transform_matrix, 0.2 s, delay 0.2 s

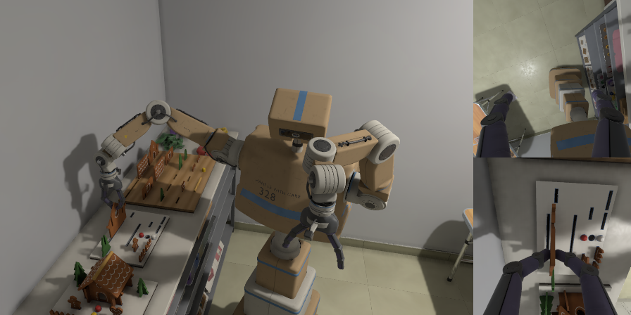R 294 -649 146, 1 2 -100, -30 95 2, 1, tips 0 -9 145, 0 9 146. L 399 187 400, 0 0 -100, 0 -100 0, 126, tips 0 75 146, 0 -74 147. Base. Camera 1103 314 1094, -76 -39 -51, -47 88 3
right matrix: -0.955 -0.297 0.012 0.294 -0.297 0.955 0.025 -0.649 -0.018 0.020 -1.000 0.146; gripper: 0.001; thumb: 0.000 -0.009 0.145; index: 0.000 0.009 0.146
left matrix: 1.000 0.000 -0.002 0.399 0.000 -1.000 0.002 0.187 -0.002 -0.002 -1.000 0.400; gripper: 0.126; thumb: 0.000 0.075 0.146; index: 0.000 -0.074 0.147
base: 0.000 0.000 0.000

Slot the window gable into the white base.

right matrix: -0.955 -0.296 0.020 0.300 -0.296 0.955 0.029 -0.644 -0.028 0.021 -0.999 0.142; gripper: 0.000; thumb: 0.000 0.002 0.140; index: 0.000 -0.007 0.138
